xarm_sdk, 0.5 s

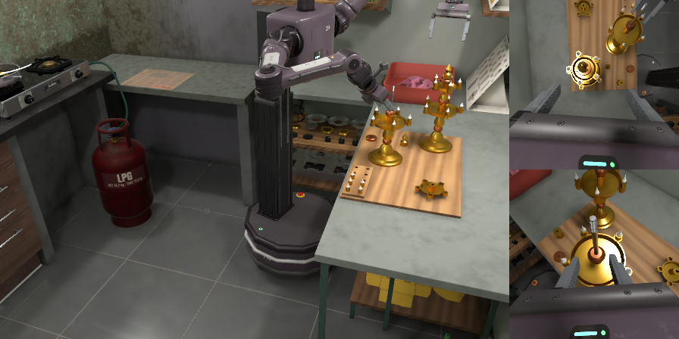R 467 -84 1031, 27 62 -74, 92 -40 0, 49. L 570 205 1236, 6 -35 -93, -99 -17 0, 110. Base. Camera 1108 -1688 1763, -54 67 -51, 79 61 -4
right.set_servo_cartesian([467.4, -84.2, 1031.5, 179.9, -42.3, 66.5])
right.set_gripper_position(375)
left.set_servo_cartesian([569.8, 205.3, 1236.1, 180.0, -20.8, -80.1])
left.set_gripper_position(850)
base.move(0.0, 0.0, 0.0)

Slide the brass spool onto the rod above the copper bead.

right.set_servo_cartesian([404.2, -38.7, 1042.9, 180.2, -46.3, 72.6])
right.set_gripper_position(403)
left.set_servo_cartesian([569.8, 205.3, 1235.5, 180.0, -20.8, -80.1])
